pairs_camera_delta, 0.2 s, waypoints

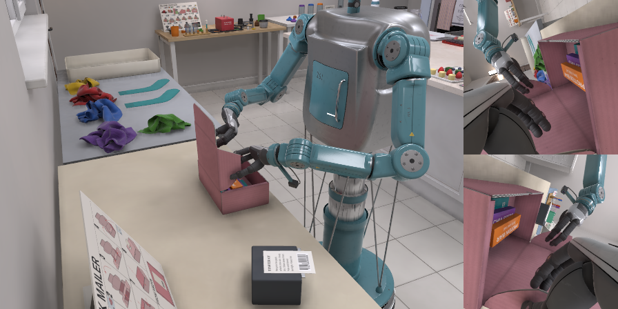R -66 -38 1394, -74 63 -24, 51 29 -81, 20, tips 16 24 123, 21 56 122, 4 63 123. L 1 43 1236, -89 45 11, 16 52 -84, 39, tips 15 -8 124, 21 -61 125, 4 -64 125. Base. Camera 718, -3 -90 -44

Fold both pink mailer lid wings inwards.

R: position x=+0 y=+1 z=-3 rotation rx=+0.7 ry=+0.7 rz=+0.5 grip=-18 thumb thumb_x=+1 thumb_y=+15 thumb_z=-4 index index_x=-1 index_y=-5 index_z=-2 middle middle_x=+0 middle_y=-2 middle_z=-1 | L: position x=-5 y=+0 z=+13 rotation rx=-1.6 ry=-3.1 rz=-2.6 grip=-37 thumb thumb_x=+2 thumb_y=-33 thumb_z=-5 index index_x=-1 index_y=+12 index_z=-6 middle middle_x=+0 middle_y=+4 middle_z=-3 | base forward=+0 left=+0 turn_left=+0.0
